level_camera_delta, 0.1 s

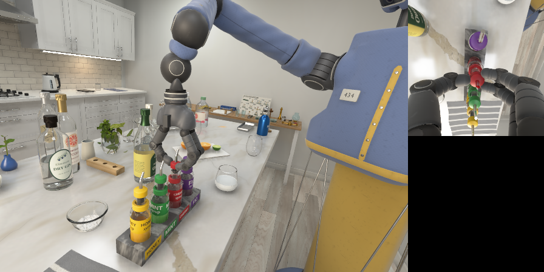R -58 260 533, 5 100 -2, 91 -5 -41, 19, tips 0 -22 158, 15 19 161, -15 20 161. Base. Camera 423, 3 29 96, 100 -9 0

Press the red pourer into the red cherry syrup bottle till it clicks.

R500505500500500500485t500516491i500483490m500482491 B500500500
